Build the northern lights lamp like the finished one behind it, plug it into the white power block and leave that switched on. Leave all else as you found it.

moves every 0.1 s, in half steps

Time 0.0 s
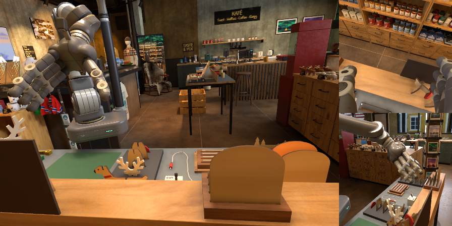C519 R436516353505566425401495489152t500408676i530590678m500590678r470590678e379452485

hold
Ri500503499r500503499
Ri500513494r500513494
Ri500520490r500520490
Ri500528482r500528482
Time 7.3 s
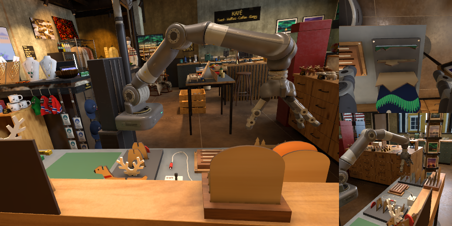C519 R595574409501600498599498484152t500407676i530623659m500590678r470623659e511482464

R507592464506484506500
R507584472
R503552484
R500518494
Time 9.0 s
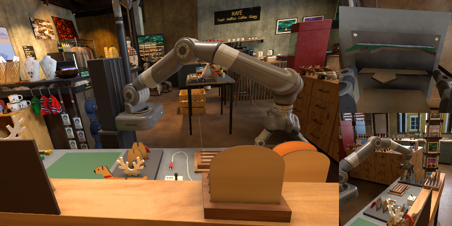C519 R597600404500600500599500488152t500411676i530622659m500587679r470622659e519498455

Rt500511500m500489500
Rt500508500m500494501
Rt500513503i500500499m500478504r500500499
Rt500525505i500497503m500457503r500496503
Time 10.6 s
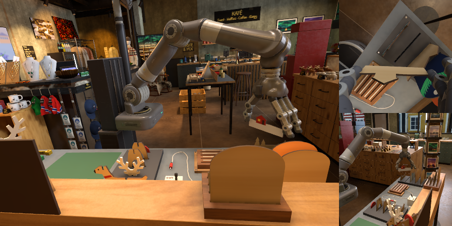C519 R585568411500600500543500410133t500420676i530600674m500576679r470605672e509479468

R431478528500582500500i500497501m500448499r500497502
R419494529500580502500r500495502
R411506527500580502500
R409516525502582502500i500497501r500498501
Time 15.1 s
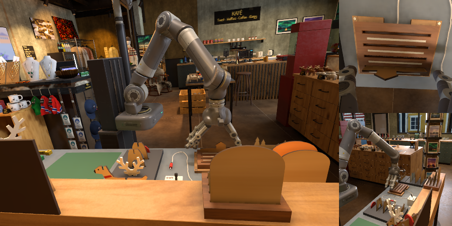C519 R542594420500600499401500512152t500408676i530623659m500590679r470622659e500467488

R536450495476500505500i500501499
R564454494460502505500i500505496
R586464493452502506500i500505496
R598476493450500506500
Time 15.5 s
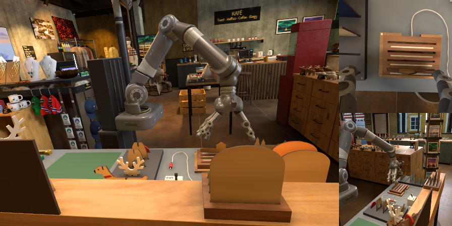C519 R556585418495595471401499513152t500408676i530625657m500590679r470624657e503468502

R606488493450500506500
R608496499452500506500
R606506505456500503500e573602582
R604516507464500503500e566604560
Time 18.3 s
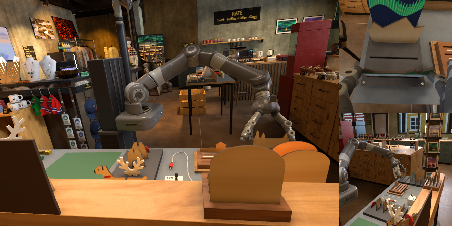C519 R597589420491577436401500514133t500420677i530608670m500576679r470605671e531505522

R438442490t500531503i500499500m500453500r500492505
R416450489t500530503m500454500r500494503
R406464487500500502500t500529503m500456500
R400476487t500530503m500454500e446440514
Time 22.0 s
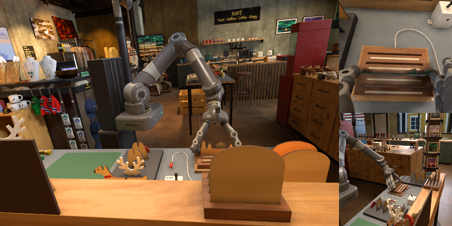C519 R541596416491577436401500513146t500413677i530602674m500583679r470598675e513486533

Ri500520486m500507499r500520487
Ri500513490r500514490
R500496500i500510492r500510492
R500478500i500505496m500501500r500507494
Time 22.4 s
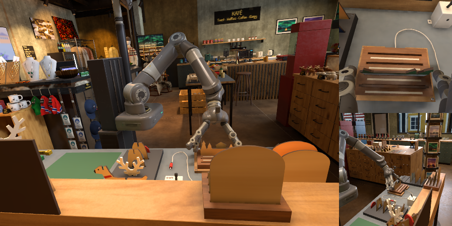C519 R541596416491577436401500513152t500408676i530618663m500590678r470620661e513486533

R502460500500496504500i500505496
R510452498509476520500i500504496
R522452495519452535500i500503497r500502499
R534452491523440543500i500503497
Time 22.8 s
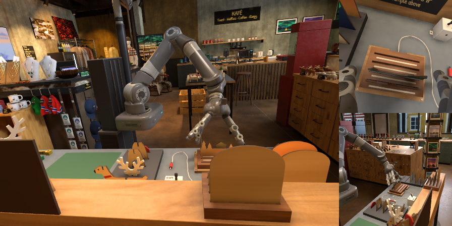C519 R544587416492580440401485494152t500408676i530621660m500591678r470624657e506477527

R546452491521438541500i500505496
R556452490521436539500
R558456488523434537500
R556460486523434535500i500501499r500502498
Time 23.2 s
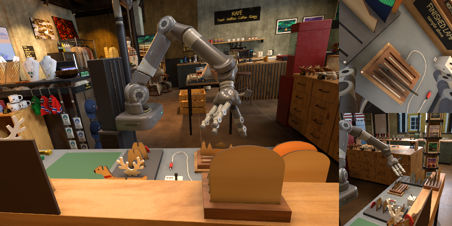C519 R555576414493587451426463445152t500408676i530625657m500591678r470623659e500467509

R552468486521432531500
R548476486521430529500
R544482485523430527500
R541490483523430525500
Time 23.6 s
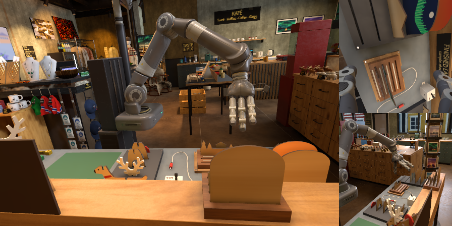C519 R566571411494593463474463411152t500408676i530625657m500591678r470623659e501467495

R539496481521428523500
R539500479521426519500
R541504473521426517500
R547508466519426515500
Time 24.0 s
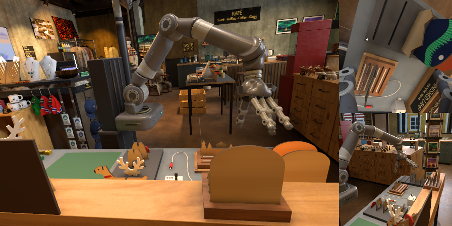C519 R575570406496597475532478408152t500408676i530625657m500591678r470623659e505471482

R551514464518426513500
R555518458520424509500
R558524452520424507500
R555536454518424505500
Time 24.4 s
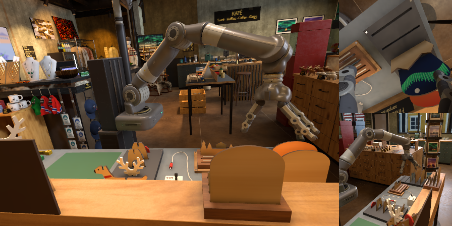C519 R587574397498599489579495439152t500408676i530625657m500591678r470623659e513484465

R549550462516424501500
R533560473514434500500
R519566481512448500500
R510556492506470498500
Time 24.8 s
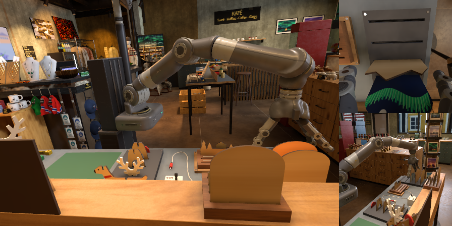C519 R594586391499600500599501484152t500408676i530625657m500591678r470623659e518500451

R504538498
R500516502
R500506502
hold
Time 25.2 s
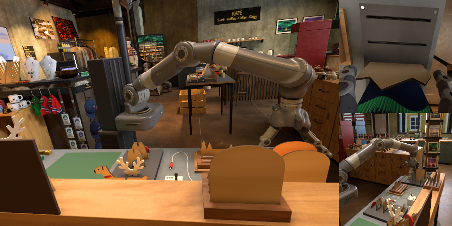C519 R595592391500600500599500489152t500408676i530625657m500591678r470623659e518501450

hold
Rt500504500m500496500r500502498
R502500498t500512500m500488500
hold
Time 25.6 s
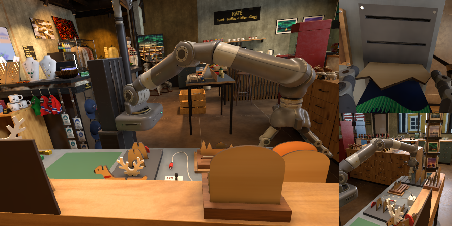C519 R595591391500600500599500488144t500415677i530625657m500582679r470622659e518501450

R500500500t500509499m500490499
Rt500502501i500498501m500493502r500502498
Rt500513504i500495504m500472505r500499501
Rt500527506i500493506m500452504r500495504
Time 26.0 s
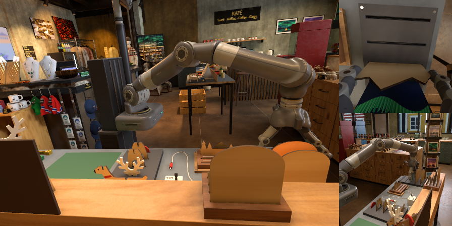C519 R595591391500600500599500488137t500418677i530622659m500578679r470621661e518501450

R500498500t500532505i500492506m500448501r500492506
R500490500t500534504i500492506m500445499r500491507
R500476500t500533503i500492506r500492506
R500462500i500492505r500492505
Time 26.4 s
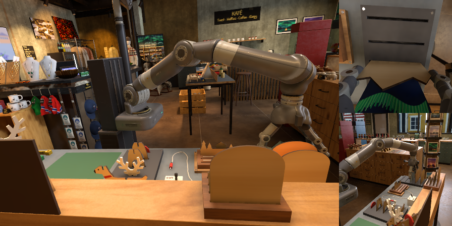C519 R595588391500600500599500488133t500422678i530613666m500579679r470611668e518501450

R498450502500504500500t500530503i500492505
R496432504500526500500i500492505r500496503
R490416506500548502500i500492505r500494504
R480416515500566502500t500530503i500492505r500494503
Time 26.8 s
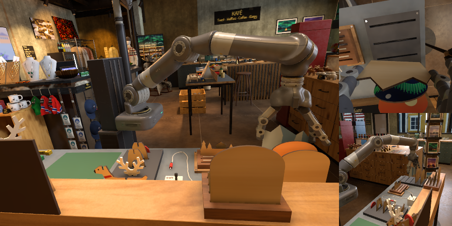C519 R594572392500600500593500463133t500423677i530603672m500579679r470605672e517496452

R471426521500576500500i500491504r500501499
R461442527500580500500
R457454529502582500500
R457466527502582500500i500498501
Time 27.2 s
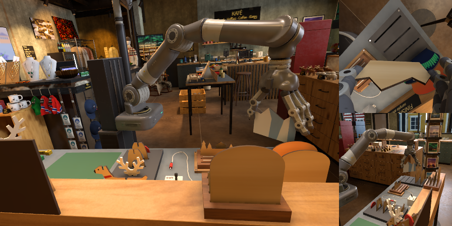C519 R585560398501600500554500416133t500421677i530595675m500578679r470603674e511484461

R457474525500580502500
R457482523500580502500
R461488521500580502500
R461494517500580502500
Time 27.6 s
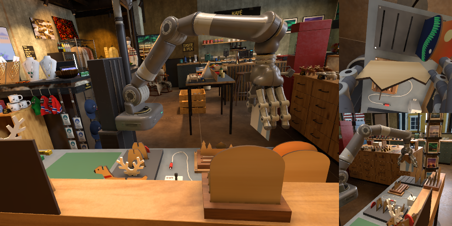C519 R576557403500600500495500400133t500422677i530595676m500578679r470603673e506475470

R460502513500580500500
R456508511500580500500
R454512511500580500500
R450520510500580500500
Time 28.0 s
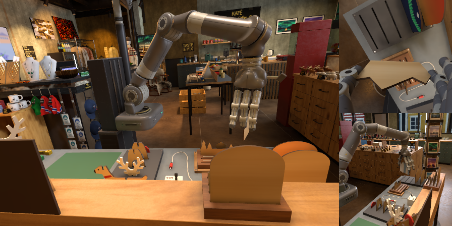C519 R566559406500600500438500422133t500422677i530595676m500578679r470603673e502470477

R442528508500580502500e489484532
R432536506500580502500e489486532
R426544504500580500500e487486528
R426550504500580500500
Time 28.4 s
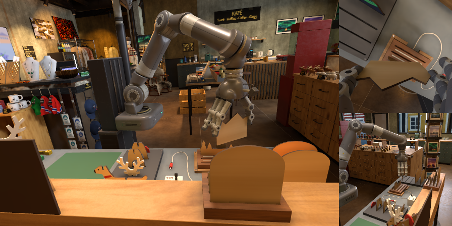C519 R551568407500600500404500473133t500422677i530595676m500578679r470603673e499467484

R432554504500576502500
R448556504500556502500
R466556501498536502500
R484548499498518500500
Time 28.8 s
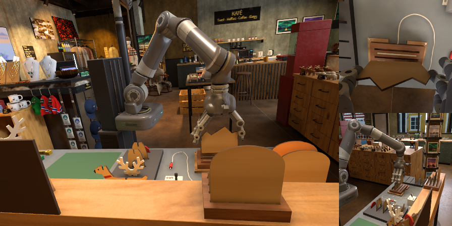C519 R541580408500600500401500511133t500422677i530595676m500578679r470603673e500467487

R496536500500504500500
R500520500
hold
hold
hold
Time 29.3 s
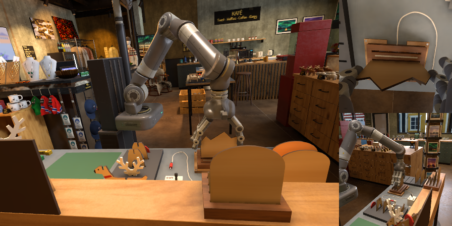C519 R541584408500600500401500511133t500422677i530595676m500578679r470603673e502468486

R500504502498500504500
R500508502498500506500
R502508502498500504500
R500506500
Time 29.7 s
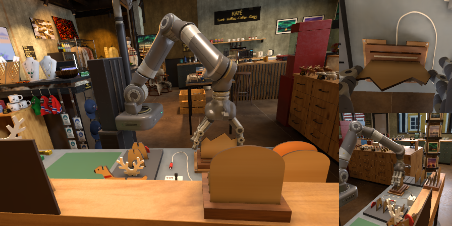C519 R541585408497600499401497512133t500422677i530595676m500578679r470603673e504470487

R498506500
R500510500
R500516500
R500518500
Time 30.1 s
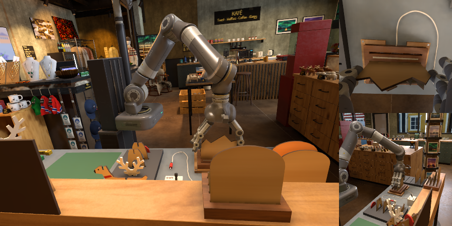C519 R541588408497600499401497511133t500422677i530595676m500578679r470603673e505470487

R500512500
hold
hold
hold
hold
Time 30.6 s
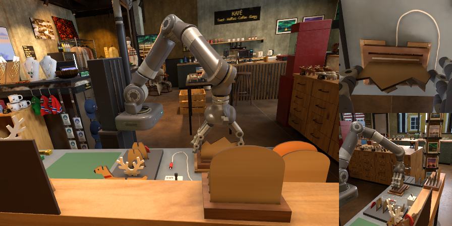C519 R541589408497600499401497511133t500422677i530595676m500578679r470603673e506471486

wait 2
Rt500516503m500472503r500503498
Rt500499500m500500501r500501500
Rt500498500m500501500
Rt500497500m500502500
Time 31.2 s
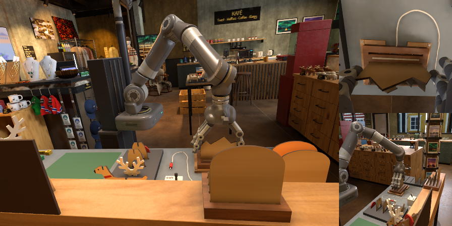C519 R541589408497600499401497512138t500420677i530595676m500581679r470603673e506471486

Rt500496501m500502501
Rt500491500i500509496m500507500r500506496
Rt500490500i500519490m500508500r500513491
Rt500492499i500520489
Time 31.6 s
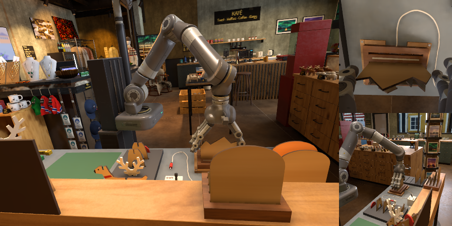C519 R541589408497600499401497512152t500409677i530607671m500589679r470611668e506471486

Ri500516489r500512491
Ri500511491r500510492
R500488500t500500499i500509493r500508493
R500468500i500507494r500506495
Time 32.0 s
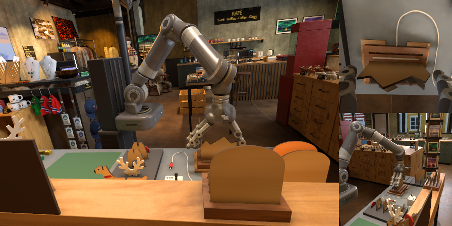C519 R541587408497600499401497512152t500408676i530621660m500591679r470622659e505471486

R512450496i500505496
R534442489
R557444480498500500500t500499500
R573454472492500500500
